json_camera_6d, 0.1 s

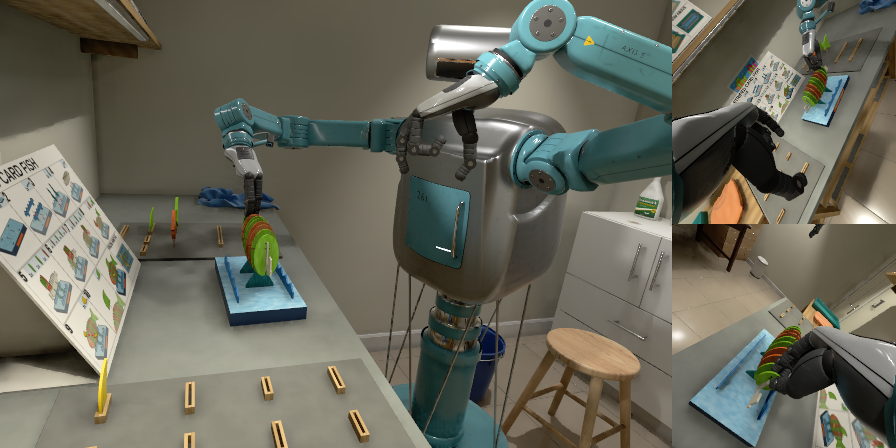R -185 -30 919, -5 97 23, 39 23 -89, 5, tips 15 34 125, 24 56 127, 7 54 126. L 141 -78 619, -10 96 28, 99 13 -11, 44, tips 15 -6 121, 15 -87 122, 6 -44 74. Base. Camera 399, 9 -96 -28
{"right": {"position": [-0.185, -0.030, 0.919], "rotation": [0.922, -0.047, 0.385, 0.386, 0.229, -0.894], "gripper": 0.005, "thumb": [0.015, 0.034, 0.125], "index": [0.024, 0.056, 0.127], "middle": [0.007, 0.054, 0.126]}, "left": {"position": [0.141, -0.078, 0.619], "rotation": [0.141, -0.265, 0.954, 0.985, 0.133, -0.109], "gripper": 0.044, "thumb": [0.015, -0.006, 0.121], "index": [0.015, -0.087, 0.122], "middle": [0.006, -0.044, 0.074]}, "base": [0.000, 0.000, 0.000]}

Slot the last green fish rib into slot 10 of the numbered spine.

{"right": {"position": [-0.185, -0.039, 0.917], "rotation": [0.922, -0.047, 0.385, 0.386, 0.228, -0.894], "gripper": 0.015, "thumb": [0.015, 0.032, 0.125], "index": [0.024, 0.061, 0.126], "middle": [0.007, 0.061, 0.126]}, "left": {"position": [0.141, -0.079, 0.620], "rotation": [0.141, -0.264, 0.954, 0.985, 0.132, -0.109], "gripper": 0.044, "thumb": [0.015, -0.007, 0.121], "index": [0.015, -0.087, 0.122], "middle": [0.006, -0.044, 0.073]}, "base": [0.000, 0.000, 0.000]}
